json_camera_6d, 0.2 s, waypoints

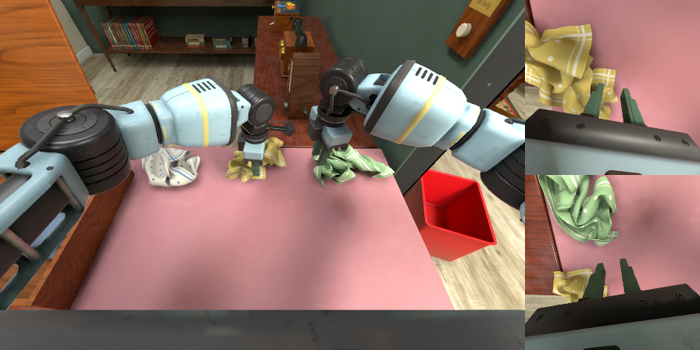R 150 -50 568, -1 61 79, 26 77 -59, 26. L -16 -23 631, 1 62 79, -11 78 -61, 30. Base. Head 0 52. Camera 537, 0 -62 -79
{"right": {"position": [0.150, -0.050, 0.568], "rotation": [0.966, -0.196, 0.168, 0.258, 0.766, -0.589], "gripper": 0.026}, "left": {"position": [-0.016, -0.023, 0.631], "rotation": [0.993, 0.083, -0.080, -0.115, 0.783, -0.612], "gripper": 0.030}, "base": [0.000, 0.000, 0.000], "head": [0.000, 0.908]}

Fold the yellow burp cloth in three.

{"right": {"position": [0.150, -0.050, 0.568], "rotation": [0.966, -0.196, 0.169, 0.258, 0.766, -0.589], "gripper": 0.026}, "left": {"position": [-0.005, -0.029, 0.650], "rotation": [1.000, 0.001, -0.016, -0.010, 0.788, -0.616], "gripper": 0.030}, "base": [0.000, 0.000, 0.000], "head": [-0.001, 0.908]}
